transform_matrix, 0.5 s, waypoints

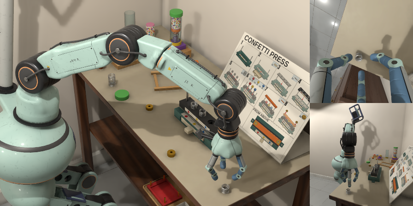R 322 -570 847, -1 -4 -100, 100 -3 -1, 50, tips 0 -33 146, 29 16 147, -28 17 146. Camera -411 -1371 1895, 42 69 -59, 86 -52 0
matrix: 0.026 1.000 -0.010 0.322 0.999 -0.027 -0.045 -0.570 -0.045 -0.009 -0.999 0.847; gripper: 0.050; thumb: 0.000 -0.033 0.146; index: 0.029 0.016 0.147; middle: -0.028 0.017 0.146

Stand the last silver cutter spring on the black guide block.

matrix: 0.024 1.000 0.003 0.316 1.000 -0.024 0.008 -0.585 0.008 0.003 -1.000 0.840; index: 0.029 0.017 0.147; middle: -0.029 0.016 0.146
